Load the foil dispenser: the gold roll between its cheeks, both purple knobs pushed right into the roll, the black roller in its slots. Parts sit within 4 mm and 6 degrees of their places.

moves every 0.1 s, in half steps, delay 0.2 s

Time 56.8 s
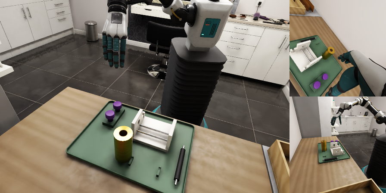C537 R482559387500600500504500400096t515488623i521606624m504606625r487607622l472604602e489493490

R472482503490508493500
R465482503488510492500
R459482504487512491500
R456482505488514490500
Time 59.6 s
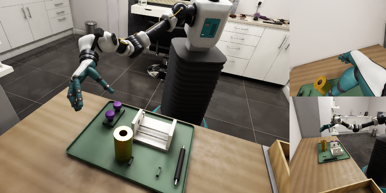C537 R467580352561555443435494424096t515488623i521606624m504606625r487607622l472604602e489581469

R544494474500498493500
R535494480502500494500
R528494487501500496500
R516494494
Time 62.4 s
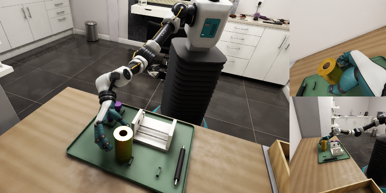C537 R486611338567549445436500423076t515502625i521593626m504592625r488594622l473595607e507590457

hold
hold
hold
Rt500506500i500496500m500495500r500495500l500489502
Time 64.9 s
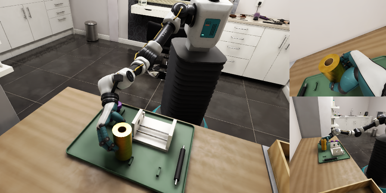C537 R488608336567551445436500423053t514512624i520579625m503581625r487578622l472576609e508589455

R521478504517494533500
R522484503518494534500
R522484503518494534500
R524484504518494534500
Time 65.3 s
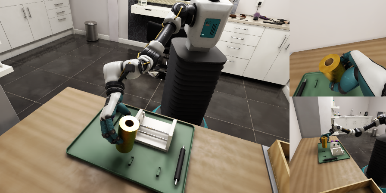C537 R492602337556569455440497420053t514512624i520579625m503581625r487578622l472575609e512588451

R523484505518494534500
R523484505518494534500
R524484504517494533500
R524486504517494533500
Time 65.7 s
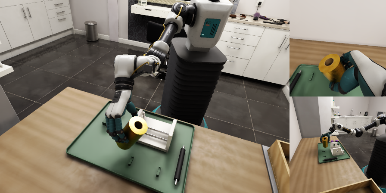C537 R495601338539586468445494417053t514512624i520579625m503581625r487578622l472575609e519585446

R524488504518494534500
R524486504518494534500
R524486504518494534500
R524486504518494534500
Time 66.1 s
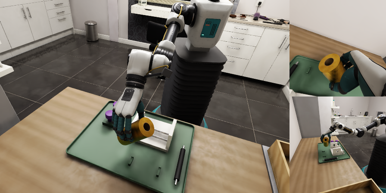C537 R499600338518597481450493414053t515512624i520579625m503581625r487577622l472575609e528582440

R525488502518494534500
R524490504518494534500
R524488504517494533500
R526488505518494534500
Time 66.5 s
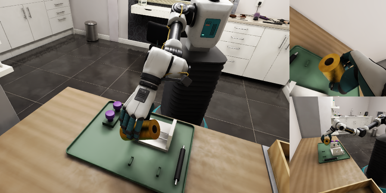C537 R503599339495600496455494411053t515512624i520579625m504580625r487577622l472575609e537578436

R526488505518494534500
R526490505518494534500
R524490507517494533500
R529492514518494534500
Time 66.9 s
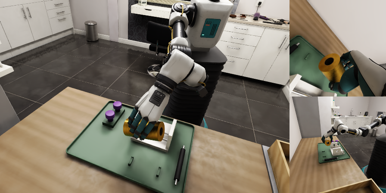C537 R506598339471595508461496408053t516512624i521580625m504580625r487577622l472575609e545574433

R531492530516496530500
R532494553510498521500
R530496570505498511500t499534492
R529496576504498505500
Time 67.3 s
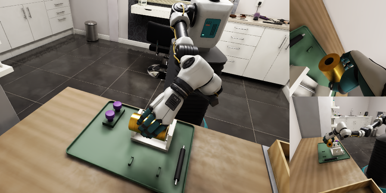C537 R511597342450584518465500406053t517512624i521580625m504580625r487577621l472575609e552574433

R524494566
R516494542
hold
hold
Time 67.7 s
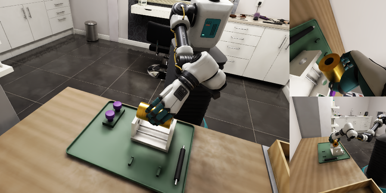C537 R516597356445581520466500406053t516512624i521580625m504580625r487577621l472575609e557589441

R502494501
Rt498534491m501489497
R502496504
R501512503498498496500
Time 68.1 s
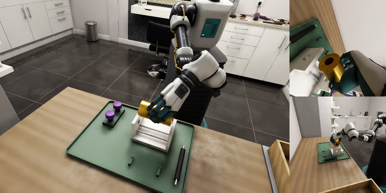C537 R517597358445581520466501406053t516512624i521580625m504580625r487577621l472575609e557590442

R499530502498496496500
R499544502
R502548501498498499500
R503550502
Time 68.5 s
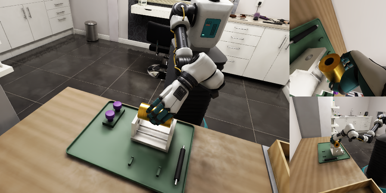C537 R517601358446582519467500406053t515512624i521579625m504580625r487577622l472575609e557592443

R502544504
R502534504
R502522501
R502508501
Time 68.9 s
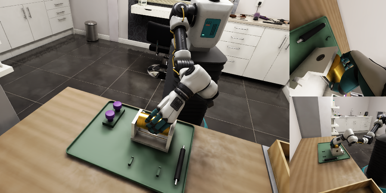C537 R517612358447583518468500405053t515512624i521579625m504580625r487577622l472575609e556597447

hold
hold
hold
hold
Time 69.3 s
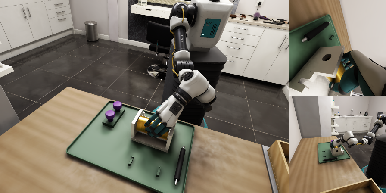C537 R517616358447583518468500405053t515512624i521579625m504580625r487577621l472575609e556598448

Rt498533493i500482497
R502496501t499516498i500491499m500495499r500498500
Rt500499500i500501500m500501500r500501500
Rt500498500i500503500m500502500r500502500l500503500
Rt500496500i500505500m500505500r500505500l500505500
Rt500490500i500512500m500512500r500513500l500514500
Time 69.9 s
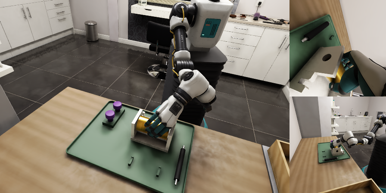C537 R517616358447583518468500405055t515511624i521580625m504581625r487577622l472575609e556598448

Rt500489500i500510500m500509500r500513500l500516499
R502498504t500494500i500506500
Rt500499500
R505482503t500502500
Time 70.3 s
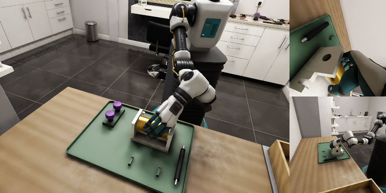C537 R517616358447583518468500405074t515502624i521590626m504591626r487588622l472589609e556598448

R507458500t500502500
R506434499
R498422503
R491424506
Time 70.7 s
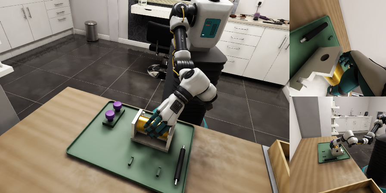C537 R517613358447583518468500405075t515501624i521591626m504591625r487592622l473592608e556597447

R486430507
R491452506
hold
R501492503
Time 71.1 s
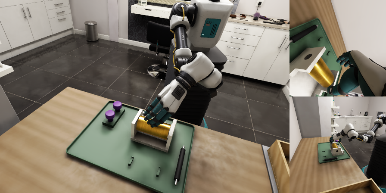C537 R515598358447583518468500405075t515502624i521591626m504591625r487592622l473592608e555592443

R501496503
hold
Ri500501500
Rt500497500i501505500m500503500r500491499l500499500
Rt500492500i502509500m501508500r501471490l502479502
Rt500488499i502511499m502512500r502453468l506453488
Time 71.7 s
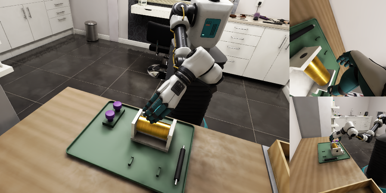C537 R515596359447583518468500405075t515502624i521592626m504591625r487592622l473592608e555591442

Rt500489499m502512500r503458454l507449461
Ri501505499r502478456l504469453
Ri501503499l501493463
Rl499503484
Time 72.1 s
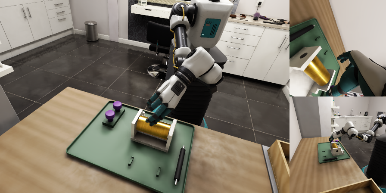C537 R515596359447583518468500405096t515490624i523603625m506603626r489546593l478546597e555591442

Rt500502501i500499501m500499500r500500497
R482500510498504499500t500516501i500490500m500488499
R451506520496512495500i500490500m500488500
R425512527497518491500t500513501i500488500m500488500
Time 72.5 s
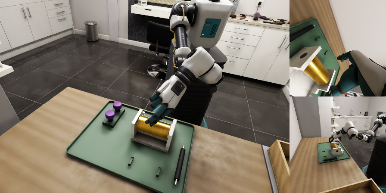C537 R515596359447583518468500405096t515488623i524603625m506606626r490540567l478539560e555591442

R412514531495522489500i500489500m500488500
R411514533495522489500t500506499i500488500m500488500
R411514533495522489500t500500498i500488500m500488500
R414512532495522489500t500506499i500495500m500495500
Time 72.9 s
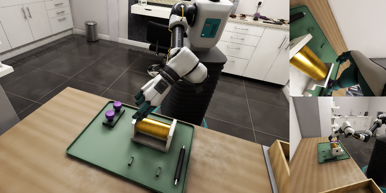C537 R501599363454586521457500410070t515505627i524589625m506591625r490540566l478539560e545593444

R411512533494522491500t500509500i500496500m500495500
R414512532494520491500t500505500i500499500m500499500
R422512530494518491500t500506499i500494499m500494499r500500499l501500499
R445508521497514493500t500503500i500499500m500498500
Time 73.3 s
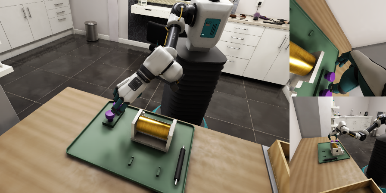C537 R483603370464590525443500418055t515510625i524579626m506581625r490540566l478539560e531594447

Rt500510499i500495500m500495499r500500499
R499496502t501521497i499491499m500490498r500500497l500500497
R503494502499500502500t500499500i500501500m500501500r500500501l500499500
Rr500500501l500500501
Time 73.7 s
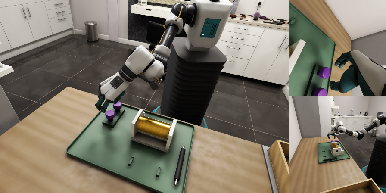C537 R471605374471592526436501424045t515517624i524576625m506577625r490540566l479539559e522593450

Ri501507501
Rt500495500l500500501
R503512502t500499500i500501500
R504538501
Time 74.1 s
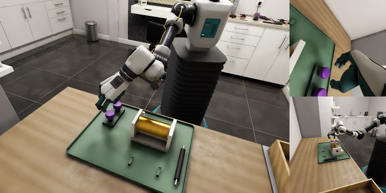C537 R471605374471592525436501424044t515517624i524576625m506577625r490540566l479539560e522593450

R503552502
R503548502
R503528502
R503510502
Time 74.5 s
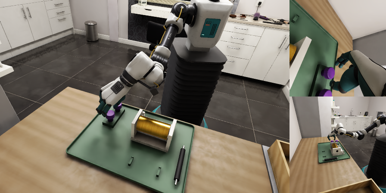C537 R471612374471592526436501424046t515516624i524577625m506577625r490540566l478539560e522596452

hold
hold
Rt500502500i500499500m500499500
Rt500505500i500495500m500496500
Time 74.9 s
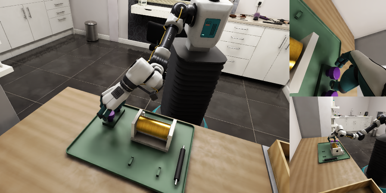C537 R471616374471592525436500424046t515516624i524577625m506577625r490540566l478539560e523598453

Rt500505500
Rt500505500i500495500m500496500
Rt500504500i500495500m500496500
Rt500504500i500495500m500496500
Rt500504500i500495500m500496500
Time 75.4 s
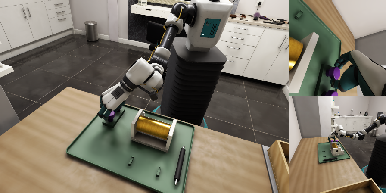C537 R471616374471592525436501424036t515522624i524572625m506573625r490540566l478539560e523598453

Rt500499500i500500499m500496500
Ri500501500m500496501
Rt500507498i499496499m500499499
Rt501517496i499491498m500496498r500500497l501500497
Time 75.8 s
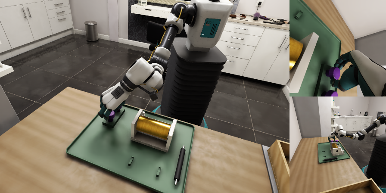C537 R471616374471592525436500424033t515522625i524570625m506569625r490540566l478539560e523598453

Rt501516497i499492499
Rt502516497i499491498m500494498r500500497
R501476503498500499500t502516497i499490498m500493498r500500497l501501497
R501448503498500496500r500500497
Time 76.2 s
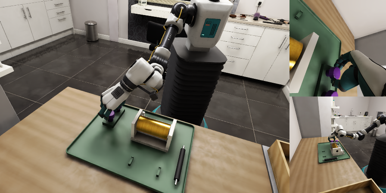C537 R471616374471592525436501424030t515524624i524569626m506569625r490540564l479539557e523598453

R502442504493498488500t502516496
R505462503488496475500r500500497l500500498
R502484504483496467500
R502494504482496466500t502517496r500501497l500500498
